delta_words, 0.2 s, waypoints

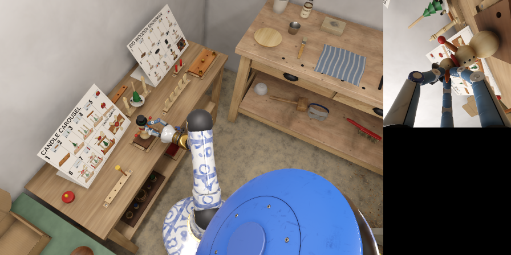R -208 1135 686, -88 10 46, -37 45 -81, 12, tips 0 -13 146, 12 8 146, -12 7 146. Base. Camera 1281, 0 86 51, 100 0 0

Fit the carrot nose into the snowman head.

R right 0 open 6t500497500i502501500m497502500
